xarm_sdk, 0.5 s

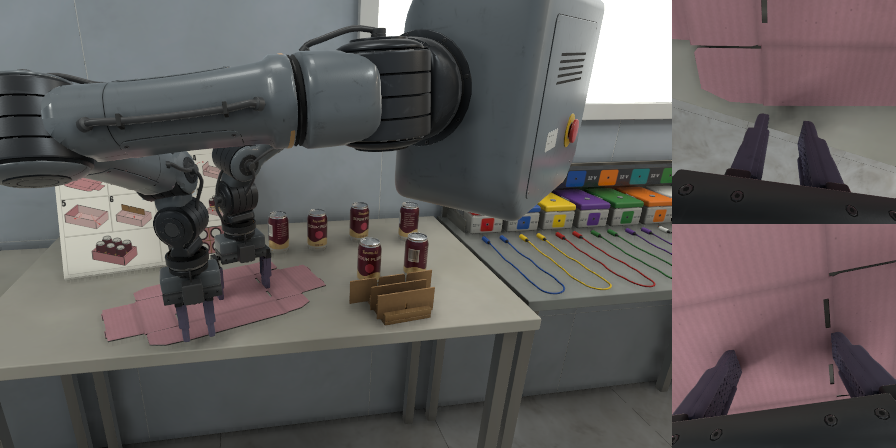R 466 89 15, 0 0 -100, -39 -92 0, 93. L 386 265 32, -2 -3 -100, -54 -84 4, 32. Base. Camera -229 675 511, 56 -74 -36, -79 -61 2
right.set_servo_cartesian([465.7, 89.2, 14.8, 179.9, 0.2, -22.9])
right.set_gripper_position(840)
left.set_servo_cartesian([385.8, 264.6, 31.6, 178.0, 0.0, -32.5])
left.set_gripper_position(289)
base.move(0.0, 0.0, 0.0)

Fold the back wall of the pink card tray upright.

right.set_servo_cartesian([463.6, 86.8, 4.9, 179.0, 0.2, -23.2])
right.set_gripper_position(850)
left.set_servo_cartesian([384.6, 262.6, 26.0, 178.0, 0.0, -32.0])
